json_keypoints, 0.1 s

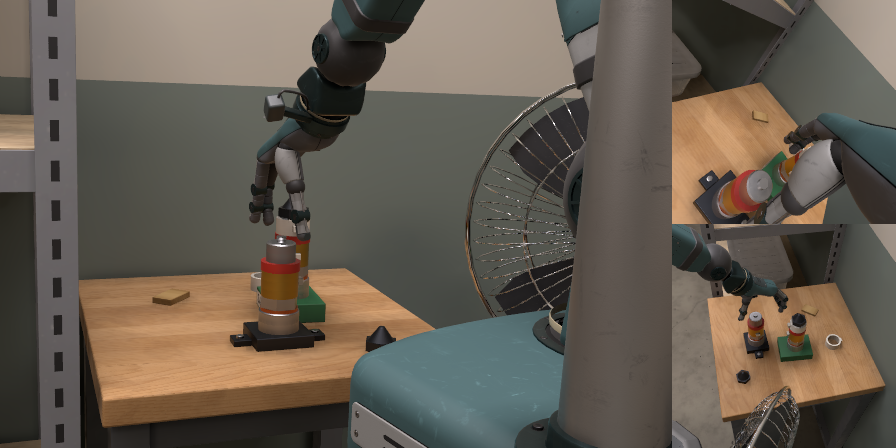R 568 8 147, 0 0 -100, 100 -2 0, 96, tips 15 -11 123, 21 105 125, 4 99 127. Camera -292 488 334, 82 -54 -19, -54 -84 5
{"arm": {"points": [567.5, 8.2, 266.5, 509.6, 9.2, 146.5, 625.6, 7.4, 146.6], "thumb": [15.3, -11.4, 123.3], "index": [20.8, 104.8, 124.5], "middle": [4.0, 98.5, 126.6]}}

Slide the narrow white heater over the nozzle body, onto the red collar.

{"arm": {"thumb": [15.7, -12.0, 123.3], "index": [21.0, 105.7, 124.3], "middle": [3.9, 106.7, 125.2]}}
